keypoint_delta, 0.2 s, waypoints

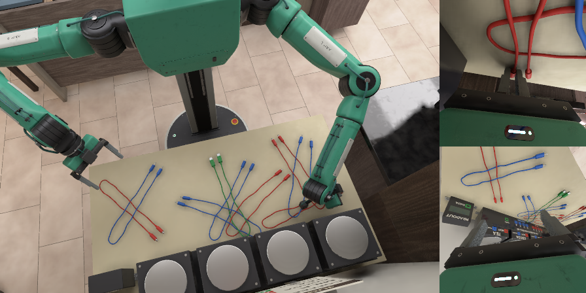R -397 840 291, 43 87 -25, 51 0 86, 110. L 409 1082 271, 61 77 16, -26 0 96, 11. Base. Camera 1098, -4 91 40, 100 4 0

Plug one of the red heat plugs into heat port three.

R501500499499500501499500501 L489473501506499481497499502 B500500500
